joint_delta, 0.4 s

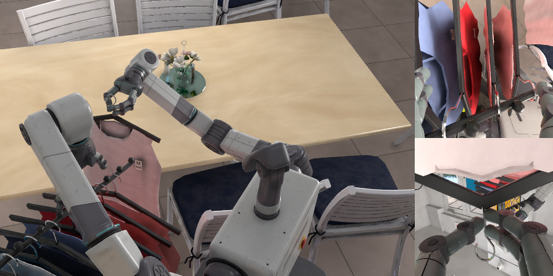R joints 65 19 -19 72 -60 87 36, 571 -73 641, -17 99 0, -99 -17 0, 0, tips 0 -8 145, 12 8 146, -12 7 146. L joints -8 146 40 75 -37 114 -66, 408 259 745, 0 0 -100, 0 -100 0, 126, tips 0 75 145, 12 -74 147, -12 -74 147. Torso joints 300. Camera -144 797 1728, 28 -62 -73, -87 -48 7

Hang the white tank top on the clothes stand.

R504486489496503504497500t500507497i500493497m500494498
